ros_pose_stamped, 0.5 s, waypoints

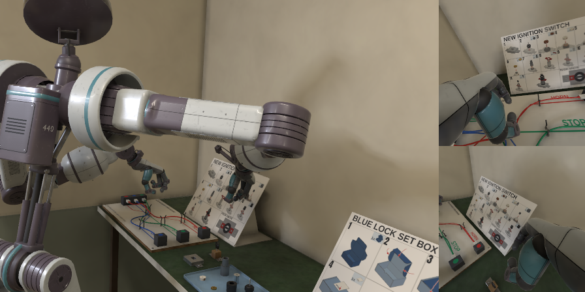R 482 -391 1005, -3 32 -95, 99 -13 -8, 9, tips 24 37 133, 26 79 135, 9 54 93. L 639 29 928, -5 -31 -95, -96 26 -3, 12, tips 24 -35 133, 26 -81 135, 9 -54 92. Base. Camera -975 -980 1481, 90 41 -17, 42 -91 6
right_pose: {position: {x: 0.4818, y: -0.3906, z: 1.0055}, orientation: {x: -0.747, y: -0.645, z: -0.093, w: 0.133}}
right_gripper: {position: 0.0095}
right_thumb: {thumb_x: 0.0241, thumb_y: 0.0369, thumb_z: 0.1329}
right_index: {index_x: 0.0262, index_y: 0.0791, index_z: 0.1348}
right_middle: {middle_x: 0.0087, middle_y: 0.0544, middle_z: 0.0928}
left_pose: {position: {x: 0.6391, y: 0.0291, z: 0.9284}, orientation: {x: 0.598, y: -0.786, z: 0.108, w: 0.113}}
left_gripper: {position: 0.0122}
left_thumb: {thumb_x: 0.0241, thumb_y: -0.0352, thumb_z: 0.1332}
left_index: {index_x: 0.0259, index_y: -0.0812, index_z: 0.1353}
left_middle: {middle_x: 0.0087, middle_y: -0.0543, middle_z: 0.0925}
base: {forward: 0.0000, left: 0.0000, turn_left: 0.000}

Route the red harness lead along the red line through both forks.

right_pose: {position: {x: 0.4821, y: -0.3905, z: 1.0055}, orientation: {x: -0.747, y: -0.645, z: -0.093, w: 0.133}}
right_thumb: {thumb_x: 0.0242, thumb_y: 0.0364, thumb_z: 0.1330}
right_index: {index_x: 0.0262, index_y: 0.0785, index_z: 0.1349}
right_middle: {middle_x: 0.0087, middle_y: 0.0549, middle_z: 0.0927}
left_pose: {position: {x: 0.6568, y: 0.1040, z: 0.9358}, orientation: {x: 0.623, y: -0.770, z: 0.088, w: 0.106}}
left_gripper: {position: 0.0126}
left_thumb: {thumb_x: 0.0242, thumb_y: -0.0352, thumb_z: 0.1332}
left_index: {index_x: 0.0262, index_y: -0.0816, index_z: 0.1357}
left_middle: {middle_x: 0.0087, middle_y: -0.0540, middle_z: 0.0921}
